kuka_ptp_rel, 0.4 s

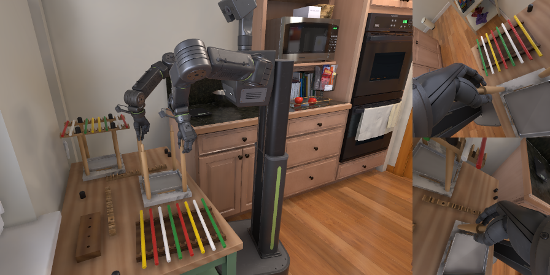R joints 96 -1 -125 62 107 -78 159, 558 -11 231, 6 34 -94, -18 -92 -34, 18, tips 9 24 104, 20 55 106, 5 53 104, -9 36 47, -18 35 42. L joints 105 35 -130 126 89 -73 -157, 364 159 232, 16 -31 -94, 42 -84 34, 19, tips 17 -23 105, 20 -55 105, 5 -53 105, -8 -36 47, -18 -35 42. Torso joints 840. Base. Camera 416 1066 614, -16 -92 -35, -98 17 -2

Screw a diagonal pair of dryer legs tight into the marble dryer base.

R: PTP_REL {A1 -1.41, A2 -1.19, A3 1.17, A4 -3.42, A5 -6.32, A6 -0.37, A7 -42.18}
R: GRIP(24.8)
R: SET_thumb({thumb_x 1.1, thumb_y -2.9, thumb_z 0.7})
R: SET_index({index_x 0.0, index_y 2.1, index_z 0.2})
R: SET_middle({middle_x 0.0, middle_y 2.8, middle_z 0.0})
R: SET_ring({ring_x 0.2, ring_y -1.2, ring_z 1.3})
R: SET_little({little_x 0.2, little_y -1.0, little_z 1.5})
L: PTP_REL {A1 -2.02, A2 -3.57, A3 1.92, A4 -4.06, A5 7.11, A6 0.71, A7 39.97}
L: GRIP(23.4)
L: SET_thumb({thumb_x -0.3, thumb_y 1.8, thumb_z 0.2})
L: SET_index({index_x 0.1, index_y 0.3, index_z 0.1})
L: SET_middle({middle_x -0.1, middle_y -2.6, middle_z 0.0})
